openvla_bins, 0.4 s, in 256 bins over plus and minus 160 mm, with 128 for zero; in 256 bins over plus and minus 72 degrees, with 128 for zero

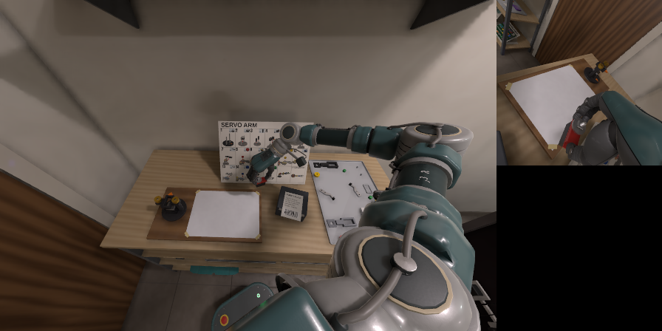R 50 55 676, -4 65 76, -94 22 -24, 36, tips 15 22 124, 24 72 126, 6 72 125, -10 43 56, -22 42 51. Base. Head -29 50. Camera 701, 0 -64 -77

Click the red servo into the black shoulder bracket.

70 131 113 128 153 157 56 128 128 128 128 128 128 128 128 128 128 128 128 128 128 128 128 128 128 128 128
